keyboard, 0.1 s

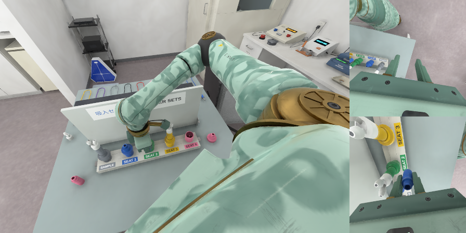R -112 474 242, 0 100 0, 34 0 -94, 25. L -417 242 -77, 0 100 1, -97 0 -26, 42. Base. Head -45 50. Camera 623, 0 77 64, 100 0 0

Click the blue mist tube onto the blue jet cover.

R> a22 r3 w4 q3 x9
